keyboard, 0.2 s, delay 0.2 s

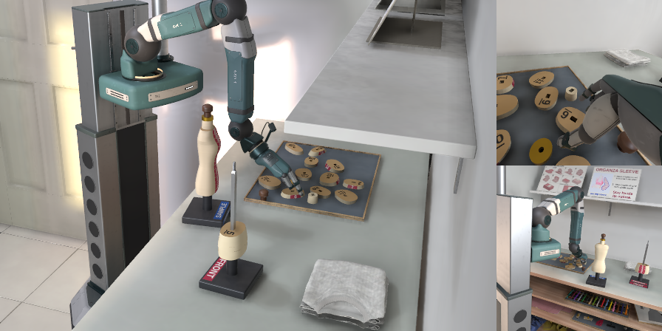R 160 824 1646, 49 84 23, 44 -2 -90, 54, tips 15 -1 124, 15 93 126, 6 44 74. Base. Camera 861, 1 42 91, 100 -3 0

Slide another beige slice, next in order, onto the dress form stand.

> d1 r1 w1 k5 q9 j6
